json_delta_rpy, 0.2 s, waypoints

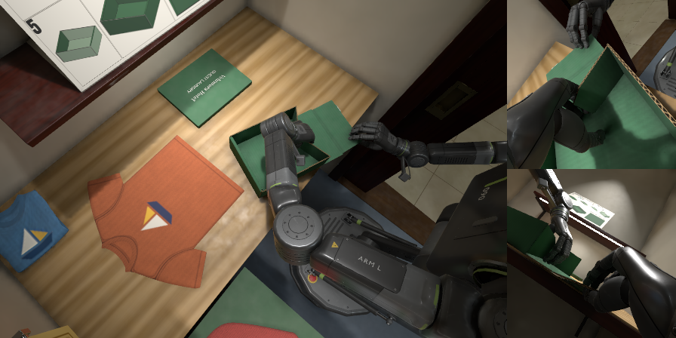R 348 -180 15, 82 32 -48, 44 18 88, 1, tips 15 40 123, 21 55 125, 5 58 125, -13 59 121, -28 55 109. L 471 -20 17, 0 0 -100, 37 93 0, 36, tips 16 -21 124, 21 -72 125, 4 -73 125, -13 -73 122, -27 -76 109. Base. Camera 368 413 857, 19 -31 -93, -76 -64 6

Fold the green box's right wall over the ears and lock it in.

{"right": {"position": {"x": 0.8, "y": 0.4, "z": 6.3}, "rotation": {"roll": -0.4, "pitch": 0.8, "yaw": 1.0}, "grip": 0.00, "thumb": {"thumb_x": 1.9, "thumb_y": 11.7, "thumb_z": -4.2}, "index": {"index_x": -0.6, "index_y": -8.3, "index_z": -3.1}, "middle": {"middle_x": -0.4, "middle_y": -3.1, "middle_z": -1.1}, "ring": {"ring_x": 0.1, "ring_y": -1.8, "ring_z": -0.7}, "little": {"little_x": 0.1, "little_y": 0.4, "little_z": 0.0}}, "left": {"position": {"x": -1.6, "y": 1.0, "z": -8.2}, "rotation": {"roll": -0.3, "pitch": 0.2, "yaw": 0.0}, "thumb": {"thumb_x": -3.0, "thumb_y": -1.0, "thumb_z": 0.0}, "index": {"index_x": -0.8, "index_y": -2.1, "index_z": 0.9}, "middle": {"middle_x": -0.1, "middle_y": 0.3, "middle_z": 0.4}, "ring": {"ring_x": 0.0, "ring_y": 0.7, "ring_z": -0.4}, "little": {"little_x": -0.9, "little_y": 0.7, "little_z": 0.5}}}
